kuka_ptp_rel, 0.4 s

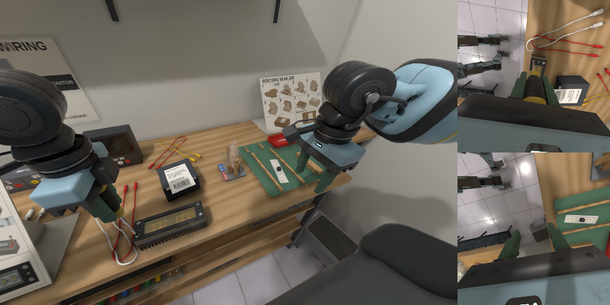R joints 133 71 -85 132 -72 101 -27, 353 -303 190, 0 0 -100, 100 -1 0, 55. L joints 137 36 -93 112 109 -91 -18, 433 128 194, -1 -1 -100, 100 -8 -1, 29. Torso joints 405. Base. Head -21 39. Camera 193 -31 472, 72 -28 -63, -36 -93 0

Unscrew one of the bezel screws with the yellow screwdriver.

R: PTP_REL {A1 -0.16, A2 0.02, A3 -0.11, A4 0.04, A5 -0.14, A6 -0.12, A7 -0.02}
L: PTP_REL {A1 4.20, A2 -0.49, A3 -5.17, A4 0.25, A5 2.30, A6 3.60, A7 49.99}
L: GRIP(0.0)
SET_torso({t1 0.9})
